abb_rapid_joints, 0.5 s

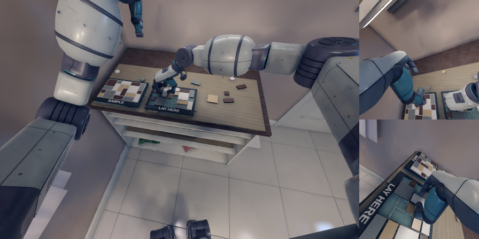R joints 104 35 -97 88 95 -41 -24, 765 -20 45, 0 0 -100, 34 94 0, 10, tips 25 36 133, 26 77 136, 9 55 79. L joints 85 13 -32 95 23 -107 34, 837 48 336, 0 0 -100, -100 0 0, 33, tips 23 -22 138, 24 -95 140, 9 -54 93. Torso joints 452. Base. Camera 199 -11 616, 54 -9 -84, -16 -99 0
T_ROB_R: MoveAbsJ [103.7,35.5,-96.9,87.8,95.2,-41.0,-24.3], vmax, fine, tool0;
T_ROB_R: g_MoveTo 10.0;
T_ROB_R: Set_thumb [24.6,35.6,133.3];
T_ROB_R: Set_index [26.3,77.1,135.5];
T_ROB_R: Set_middle [8.9,55.1,78.6];
T_ROB_L: MoveAbsJ [85.1,12.6,-31.7,95.3,22.8,-107.2,33.8], vmax, fine, tool0;
T_ROB_L: g_MoveTo 32.6;
T_ROB_L: Set_thumb [23.3,-21.5,138.4];
T_ROB_L: Set_index [23.9,-94.7,139.7];
T_ROB_L: Set_middle [8.6,-54.3,92.9];
Set_torso [451.9];
Set_base [0.0,0.0,0.0];

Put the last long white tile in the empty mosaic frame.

T_ROB_R: MoveAbsJ [103.5,35.0,-97.7,86.8,96.2,-40.2,-25.8], vmax, fine, tool0;
T_ROB_R: g_MoveTo 10.7;
T_ROB_R: Set_thumb [24.6,34.6,133.3];
T_ROB_R: Set_index [26.2,78.1,135.5];
T_ROB_L: MoveAbsJ [85.2,12.6,-31.7,95.3,22.8,-107.2,33.8], vmax, fine, tool0;
T_ROB_L: g_MoveTo 32.8;
T_ROB_L: Set_thumb [23.1,-21.6,138.2];
T_ROB_L: Set_index [24.0,-94.3,139.7];
T_ROB_L: Set_middle [8.6,-54.3,93.0];
